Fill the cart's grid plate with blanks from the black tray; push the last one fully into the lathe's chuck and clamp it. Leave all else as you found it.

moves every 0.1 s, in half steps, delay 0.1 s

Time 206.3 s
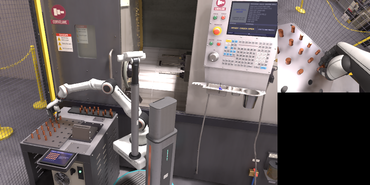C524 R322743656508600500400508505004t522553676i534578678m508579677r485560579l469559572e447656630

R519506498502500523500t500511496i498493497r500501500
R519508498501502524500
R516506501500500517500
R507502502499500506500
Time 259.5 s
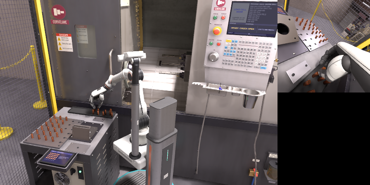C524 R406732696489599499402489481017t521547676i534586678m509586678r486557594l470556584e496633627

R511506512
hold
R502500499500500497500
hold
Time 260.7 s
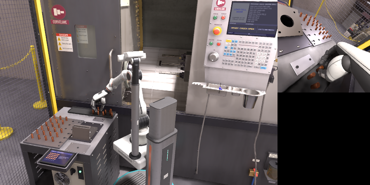C524 R408742696491600499403491479017t521547676i534586678m509586678r486557594l470556584e494634631

R503506500m500495500
R501500502t500504500i500495500m500494500
Rt500504500i500495500m500494500
Rt500499500i500495500m500500499
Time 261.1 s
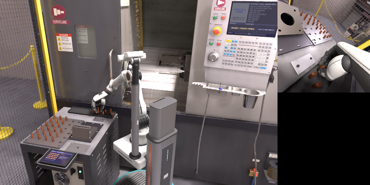C524 R408744696491600499403491479008t522551677i534580678m509581679r486557594l470556584e493634632

Rt500503499i499499499m500498498
Rt501509497i498498498m500496497r500501497l500500498
R502498499t501512496i498497498m500494498r500500496l501500496
R502484499t501510497r500500496
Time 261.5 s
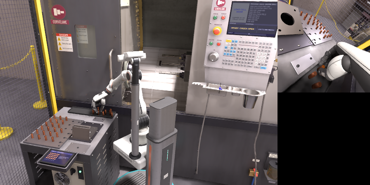C524 R408744696491600499403491479006t522552676i533579678m509580678r486557592l470556583e493634632

R502468499r500500496l501501496
R500446497t500509497i499495498r500500496l501501496
R495434494r500500496
R483438480502500499500t500511496i499494498m499494497r499501496l500501497
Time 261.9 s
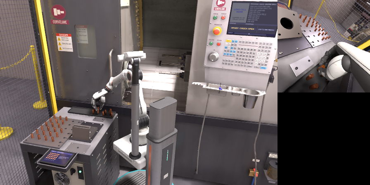C524 R408736696491600500403491479006t522552676i533579678m509580678r486557587l470557578e495634630

R466450465500500497500t500513496m499493497r499501496l500501497
R452472449501500494500t501514496i499494498r500501496l500501497
R438488437501500494500r500501496l500501497
R430498427499500496500
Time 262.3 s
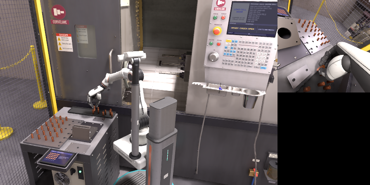C524 R399728687494600500402494479005t522553676i534578678m509579678r486558582l470558574e496633624

R432498426499500496500t500513496r499502498l500501498
R431498424502500496500
R429500426502500496500
R429500426500500497500r500502499
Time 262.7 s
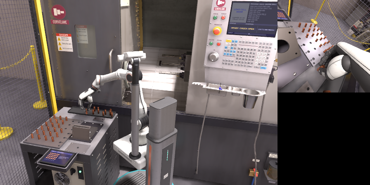C524 R384728671499600501402500479005t522553676i534578677m509580678r486560580l469559572e494633622

R430500427500500497500
R428500424500500497500
R429500426500500497500
R430500427500500497500
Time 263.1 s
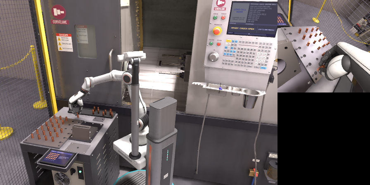C524 R368728655504600501402504479005t522553676i534578677m509580678r486561579l469559572e487634622

R429500426500500497500
R436504431
R440510437500500500500
R458528457500500500500
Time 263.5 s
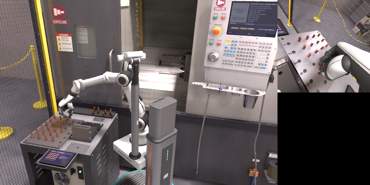C524 R353729640507600502403508479005t522553676i534578677m508580678r486561579l469559572e477637621

R474544472500500500500
R490544487498500501500
R499536496
R504522502
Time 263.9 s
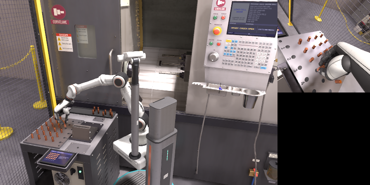C524 R348738634509600502403509479005t522553676i534578677m508580678r486561579l469559572e469640621

hold
R503496500
hold
hold
R503502500
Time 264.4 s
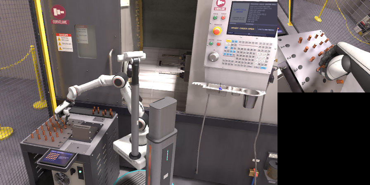C524 R348740634508600502403508479005t522553676i534578677m508580678r486561579l469559572e469640621

R504506499503500500500
R503508500
R501504502
R500504503
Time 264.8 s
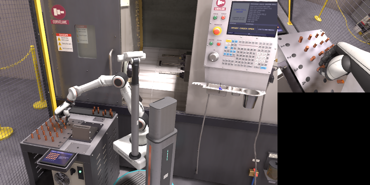C524 R348741634508600503403509479005t522553676i534578677m508580678r486561579l469559572e469640621

R500504500
R503506498498500507500
R510506500496500515500
R517506502496500521500
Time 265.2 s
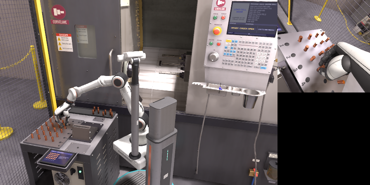C524 R347743634507600502402507479005t522553676i534578677m508580678r486561579l469559572e468640621

R520508503495500524500
R514506505495500516500
R507502502498500507500
Rt499512496
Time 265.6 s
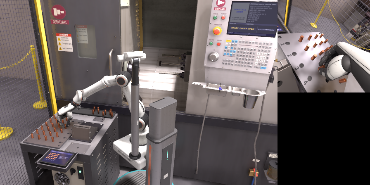C524 R350745635492600499403492479005t522553676i534578677m508580678r486561579l469559572e475637621

hold
Rt499510497i499496499m500494498
R503500500t500504499i500498500m500498499
Rt500499500i500501500m500501500
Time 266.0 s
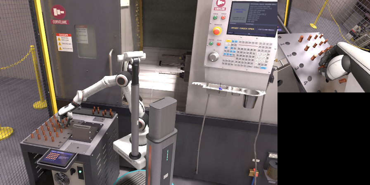C524 R350745635491600499403491479005t521553676i534578678m509580678r486561579l469559572e475637621

Rt500499500i500501500
Rt500498500i500502500m500502500
R501488502t500498500i500503500m500502500
R501472502t500496500i500504500m500504500
